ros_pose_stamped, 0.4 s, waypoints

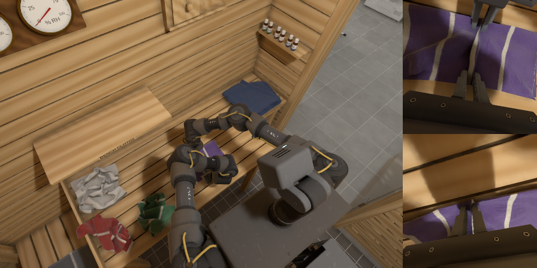R 561 -38 14, 0 0 -100, 5 -100 0, 12. L 435 -45 18, 55 2 -84, 5 -100 0, 14. Base. Camera 51 262 1189, 44 -30 -85, -54 -84 2
right_pose: {position: {x: 0.5606, y: -0.0377, z: 0.0143}, orientation: {x: 1.000, y: 0.025, z: 0.000, w: 0.000}}
right_gripper: {position: 0.0122}
left_pose: {position: {x: 0.4352, y: -0.0449, z: 0.0179}, orientation: {x: -0.958, y: -0.023, z: -0.285, w: 0.005}}
left_gripper: {position: 0.0135}
base: {forward: 0.0000, left: 0.0000, turn_left: 0.000}

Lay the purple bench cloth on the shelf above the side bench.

right_pose: {position: {x: 0.5620, y: -0.0394, z: 0.0122}, orientation: {x: 1.000, y: 0.025, z: 0.001, w: 0.004}}
right_gripper: {position: 0.0072}
left_pose: {position: {x: 0.4376, y: -0.0448, z: 0.0158}, orientation: {x: -0.958, y: -0.023, z: -0.284, w: 0.005}}
left_gripper: {position: 0.0065}
base: {forward: 0.0000, left: 0.0000, turn_left: -0.001}
